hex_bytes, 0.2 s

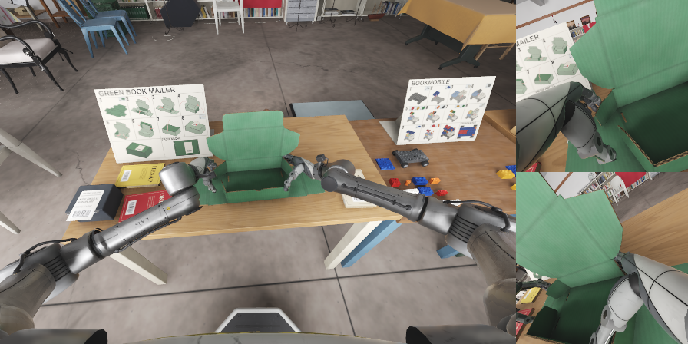R 76 622 508, -90 41 -16, -7 23 97, 104, tips 6 -40 114, 25 141 112, 6 143 112, -11 143 109. L -168 626 487, 28 95 14, 17 10 -98, 83, tips 11 -2 134, 24 -101 135, 6 -100 135, -12 -100 131. Base. Head 0 50. Camera 681, 0 77 64, 100 0 0

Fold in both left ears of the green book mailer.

8008008008008008000008008008007F480B7F480080080080080080094984B84E8627197AA374800800800800800800800800800800800800800800800800800
